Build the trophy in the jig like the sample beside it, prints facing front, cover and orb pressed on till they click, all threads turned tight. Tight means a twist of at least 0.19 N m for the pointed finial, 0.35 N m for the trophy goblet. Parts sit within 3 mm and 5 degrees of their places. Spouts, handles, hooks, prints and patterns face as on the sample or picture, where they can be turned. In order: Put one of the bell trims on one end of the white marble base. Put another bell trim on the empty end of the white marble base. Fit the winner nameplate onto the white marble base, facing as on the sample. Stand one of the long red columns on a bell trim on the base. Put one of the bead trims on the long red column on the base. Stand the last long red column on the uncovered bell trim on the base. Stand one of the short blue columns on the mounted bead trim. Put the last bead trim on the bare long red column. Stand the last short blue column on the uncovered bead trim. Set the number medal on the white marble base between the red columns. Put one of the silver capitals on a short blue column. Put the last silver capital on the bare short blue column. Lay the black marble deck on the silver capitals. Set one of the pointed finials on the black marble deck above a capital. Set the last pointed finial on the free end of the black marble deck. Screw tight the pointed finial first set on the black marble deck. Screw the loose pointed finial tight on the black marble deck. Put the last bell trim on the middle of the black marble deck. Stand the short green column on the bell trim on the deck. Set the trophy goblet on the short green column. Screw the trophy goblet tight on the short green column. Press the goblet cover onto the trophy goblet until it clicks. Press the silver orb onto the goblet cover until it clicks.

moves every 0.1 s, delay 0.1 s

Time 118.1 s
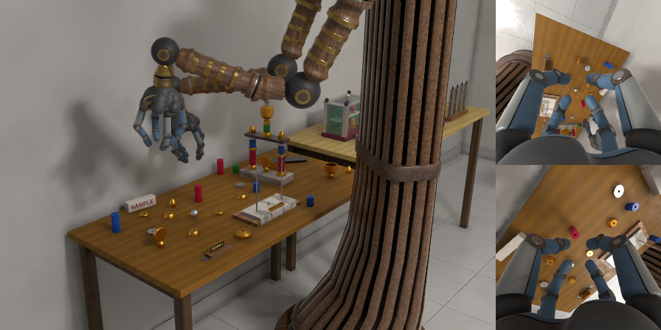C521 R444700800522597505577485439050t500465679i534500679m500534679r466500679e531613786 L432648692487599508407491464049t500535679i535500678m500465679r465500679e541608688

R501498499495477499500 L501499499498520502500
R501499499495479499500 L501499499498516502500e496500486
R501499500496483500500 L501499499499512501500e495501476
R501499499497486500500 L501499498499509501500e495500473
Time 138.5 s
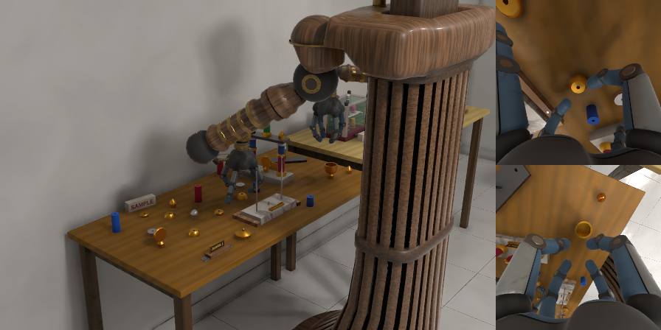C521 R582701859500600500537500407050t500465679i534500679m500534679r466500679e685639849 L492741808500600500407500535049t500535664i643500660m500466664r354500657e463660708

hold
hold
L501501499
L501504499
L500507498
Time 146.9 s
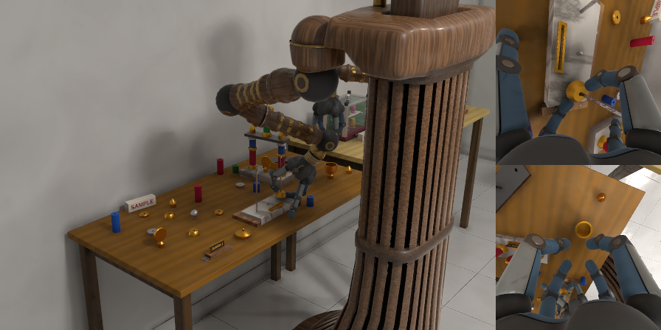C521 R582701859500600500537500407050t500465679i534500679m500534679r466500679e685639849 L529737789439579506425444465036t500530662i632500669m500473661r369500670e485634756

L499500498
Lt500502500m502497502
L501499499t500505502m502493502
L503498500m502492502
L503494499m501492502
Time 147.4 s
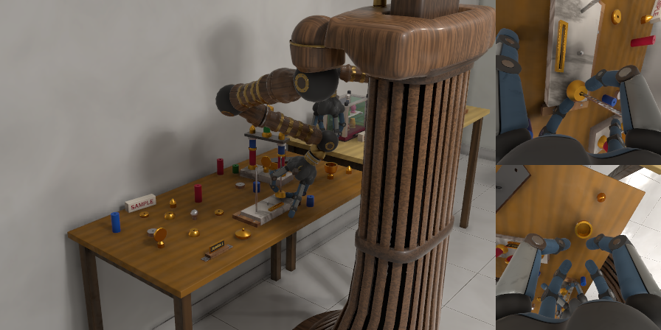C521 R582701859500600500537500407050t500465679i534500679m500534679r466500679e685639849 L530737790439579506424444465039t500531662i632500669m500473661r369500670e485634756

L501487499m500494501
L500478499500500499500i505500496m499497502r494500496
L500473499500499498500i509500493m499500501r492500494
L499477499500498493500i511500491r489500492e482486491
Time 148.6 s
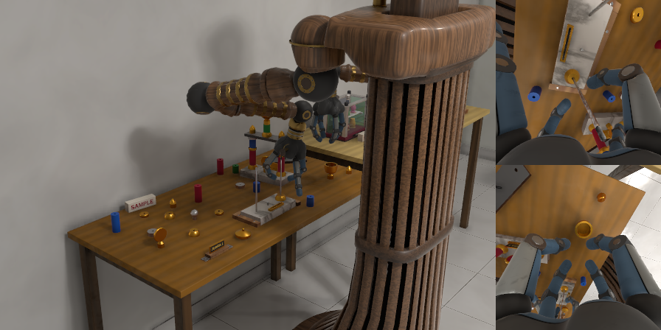C521 R582701859500600500537500407050t500465679i534500679m500534679r466500679e685639849 L530721790478598501411480460049t500535664i646500658m500466664r359500662e461627734

L499486499500499485500r497500497
L499479499500500491500r497500497e487493483
L500471499500500497500r497500497e492484496
L500467499r497500497
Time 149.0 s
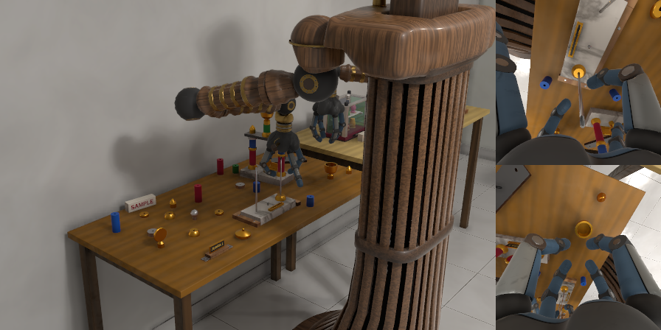C521 R581701859500600500537500407050t500465679i534500679m500534679r466500679e685639849 L531714789498600500409499459049t500535664i646500658m500466664r361500664e454627723

L500468499r496500497
L500474498
L500480498
L500478499500499500500r495500496
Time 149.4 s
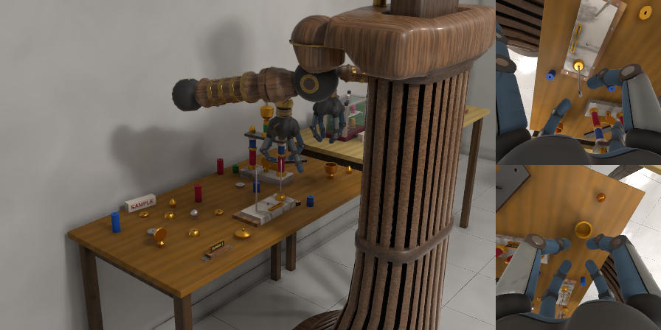C521 R582701859500600500537500407050t500465679i534500679m500534679r466500679e685639849 L531701789498600501409499459049t500535664i646500658m500466664r361500663e452620723

L499473498r495500496e497485501
L493476494500498500500r496500496e494486494
L486485488500496500500e490492484
L475495480500494499500r497500497e486498471
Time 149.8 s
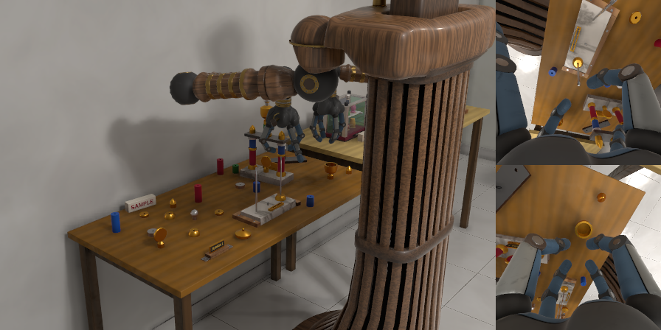C521 R582701859500600500537500407050t500465679i534500679m500534679r466500679e685639849 L529691789498600501410499457049t500535664i646500658m500466664r356500659e450614722

L465503473500492499500r497500497e481501457
L459508469500491500500r497500497e481502450
L458512468499491500500r497500497e483504447
L459515469499490500500r497500497e486504447
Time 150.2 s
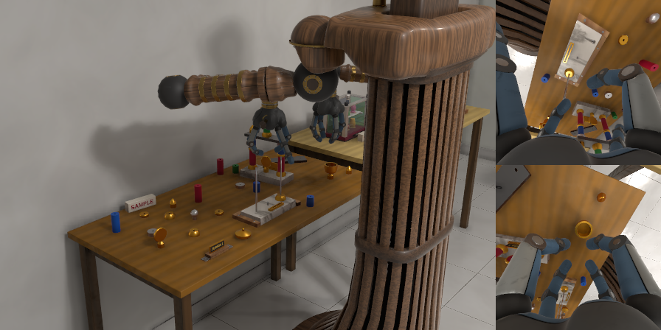C521 R581701859500600500537500407050t500465679i534500679m500534679r466500679e685639849 L515691778499600501415500447049t500535664i646500658m500466664r358500661e443614704

L459517469500489500500r497500497
L460518469500489500500
L460518469500489500500r497500497
L460519470500489501500r497500497e499504451
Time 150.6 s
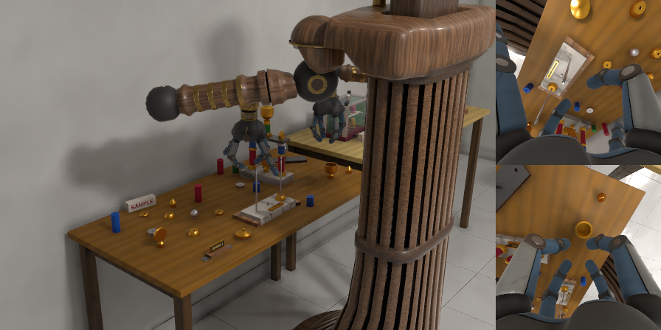C521 R582701859500600500537500407050t500465679i534500679m500534679r466500679e685639849 L497699764500600501425500434049t500535664i646500658m500466664r360500663e438617679

L460521470499489501500r497500497e501503454
L461522470499489500500r497500497e504505456
L461523471500489500500r497500497e506506456
L462524471500489500500r496500496e508507460
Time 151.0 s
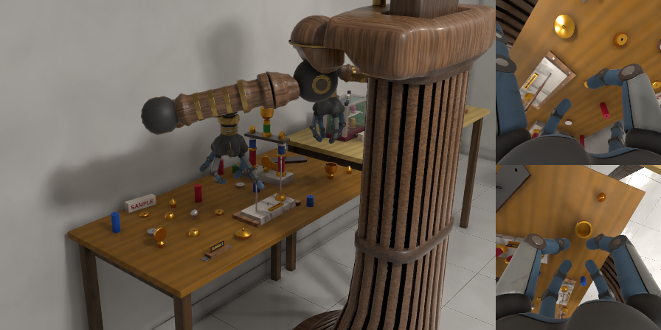C521 R582701859500600500537500407050t500465679i534500679m500534679r466500679e685639849 L482707753500600500435500424049t500535664i646500658m500466664r362500664e439619657

L463525471500489501500e509507463
L464528472500490501500r494500495e510509467
L465530474500490500500e510510473
L469532477500491500500
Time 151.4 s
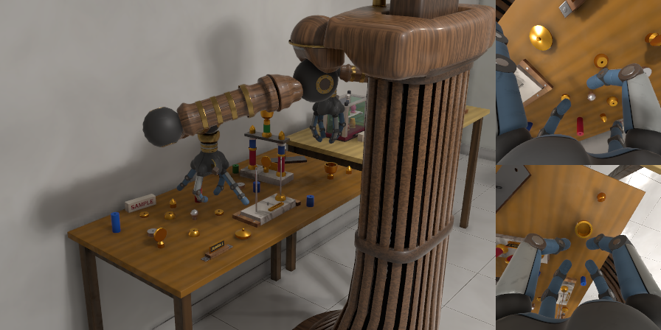C521 R581701859500600500537500407050t500465679i534500679m500534679r466500679e685639849 L463720739500600500450500413049t500535664i646500658m500466664r363500665e444623640

L474533480500492501500r495500496
L482531485500494501500r495500496
L489526491500495501500r495500496
L495518495500497501500r495500496
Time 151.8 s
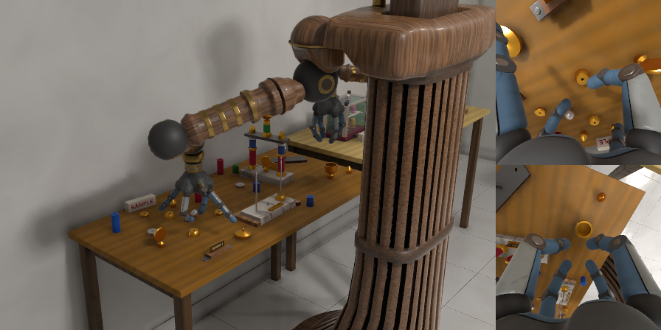C521 R581701859500600500537500407050t500465679i534500679m500534679r466500679e685639849 L452735730501600500461500408049t500535664i646500658m500466664r359500662e448629632

L499511498500498500500
L500505499
Lr498500498
hold
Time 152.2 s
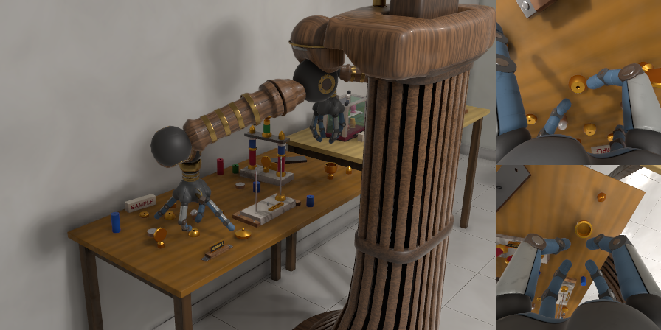C521 R581701859500600500537500407050t500465679i534500679m500534679r466500679e685639849 L450741729501600500465500406049t500535664i646500658m500466664r356500659e450632632

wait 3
L501500500
hold
L501499500
hold
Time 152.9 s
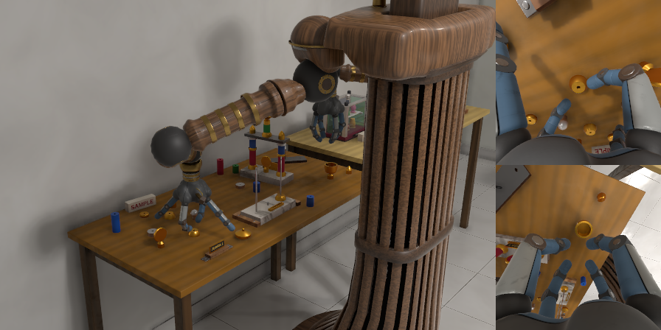C521 R581701859500600500537500407050t500465679i534500679m500534679r466500679e685639849 L451741729501600500465500406049t500535664i646500658m500466664r356500659e449633632

hold
L500502499
L500504499
L500507499
L500509499
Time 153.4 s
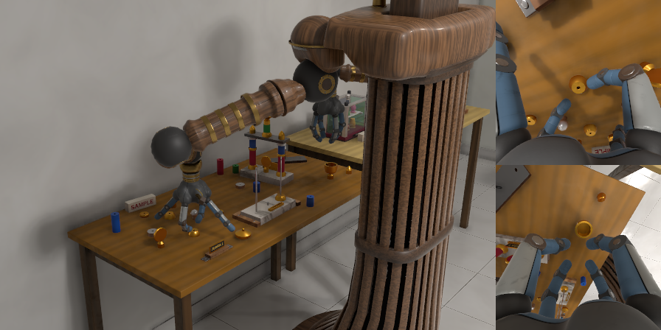C521 R581701859500600500537500407050t500465679i534500679m500534679r466500679e685639849 L450741729501600500465500406049t500535664i646500658m500466664r356500659e450633632

L500511499
L501512499
L501512499501500501500
L500510499
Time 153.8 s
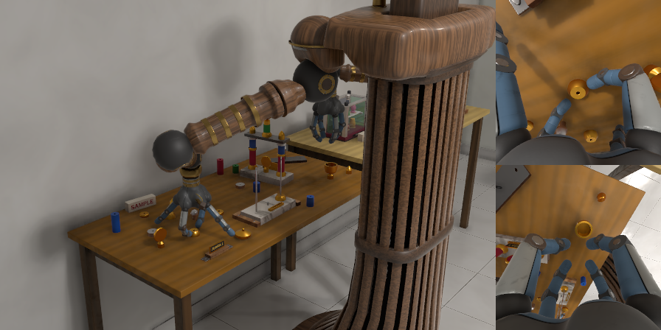C521 R581701859500600500537500407050t500465679i534500679m500534679r466500679e685639849 L450746729501600500465500406049t500535664i646500658m500466664r356500659e450636633

L500507499
L501505499
Lm499499501
Lt500501502
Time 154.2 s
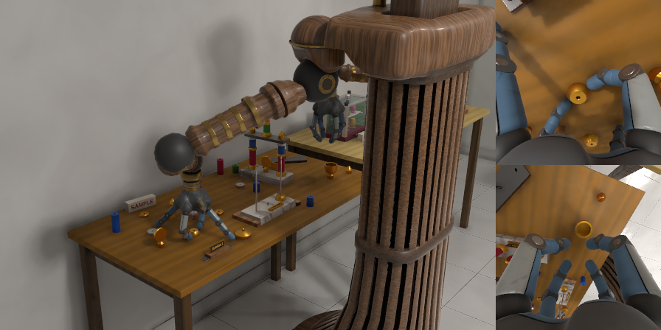C521 R582701859500600500537500407050t500465679i534500679m500534679r466500679e685639849 L450749729500600501465500406048t500534663i646500658m500466663r356500659e451638633

L500504499
Lt500501503m499498502
Lt500498501m499503501r498500498
Lt500496500m500505500
Lt500496500
Lm500504501
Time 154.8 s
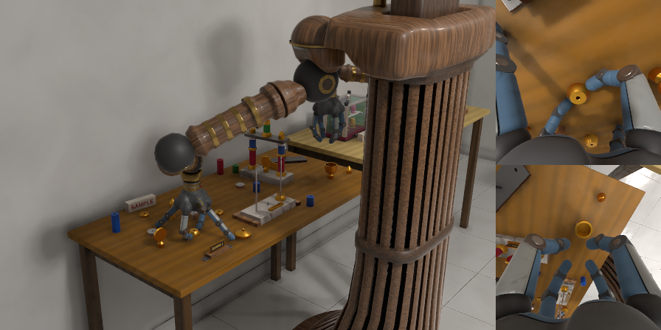C521 R582701859500600500537500407050t500465679i534500679m500534679r466500679e685639849 L450749729500600500465500406042t500531662i646500658m500469662r357500660e451638633

Lt500503501m500500501
Lt500502500i497500502m500502499r500500499
Li495500504r502500502
Lt500499501i495500505m500503500r503500502
Lt500499501i492500506r502500501
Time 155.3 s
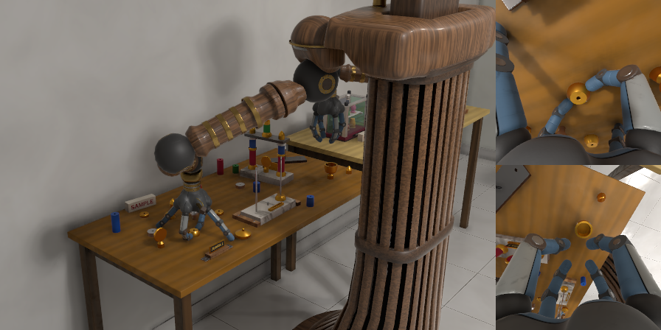C521 R582701859500600500537500407050t500465679i534500679m500534679r466500679e685639849 L450750729500600501465500406041t500531661i642500660m500471661r359500662e451638633

hold
Li497500503r501500501
hold
hold
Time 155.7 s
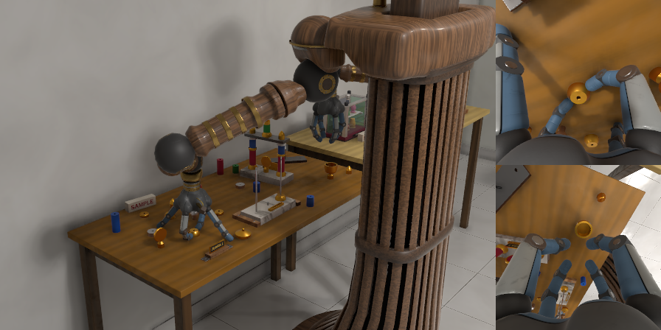C521 R582701859500600500537500407050t500465679i534500679m500534679r466500679e685639849 L450749729500600501465500406040t500531662i639500663m500471662r361500664e451638633

L500496498e497494502
L501487499e496490501
L505472502500502500500t500498499i499500500
L511460505500503500500
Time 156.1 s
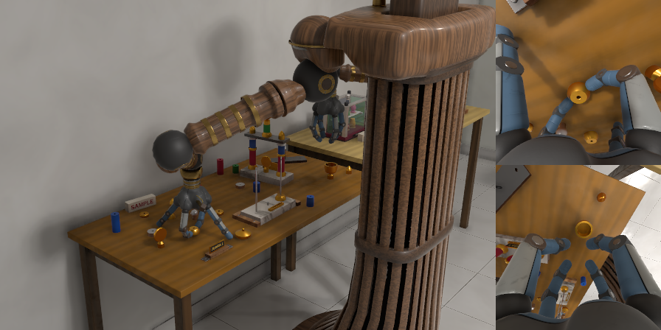C521 R581701859500600500537500407050t500465679i534500679m500534679r466500679e685639849 L451746729500600500464500407040t500531662i637500665m500471663r362500664e450636633

L518455509500504500500
L525455513500504500500
L529457516500504500500
L533460517500505500500e489485520
